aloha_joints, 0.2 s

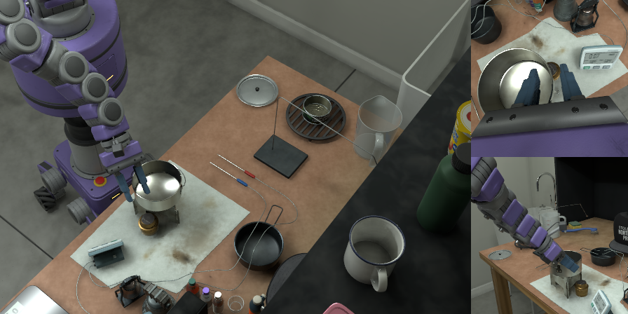R joints 13 14 32 33 5 -14 111, 574 -155 992, 68 -13 -72, -19 -98 0, 36. Torso joints 198. Base. Camera 1352 -549 2306, -43 40 -81, 66 75 2
[0.224, 0.242, 0.556, 0.584, 0.093, -0.237, 1.937, 0.39, 0.198, 0.000, 0.000, 0.000]

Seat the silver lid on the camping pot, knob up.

[0.221, 0.242, 0.556, 0.584, 0.096, -0.238, 1.937, 0.39, 0.198, 0.000, 0.000, 0.000]
